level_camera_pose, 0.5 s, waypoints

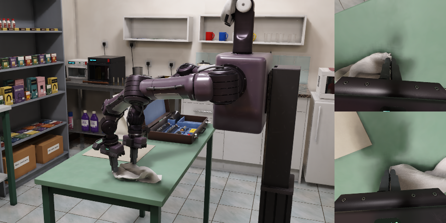R -150 611 1531, -5 99 -13, 84 -3 -54, 2. L -222 605 1425, 10 99 8, -77 3 63, 2. Base. Camera 650, 0 23 97, 100 -2 0
R463653633495599487584497446002 L444651606510599508423503563002 B500500500

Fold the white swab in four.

R464638635497600493591500458000 L447638597504600507410501543000
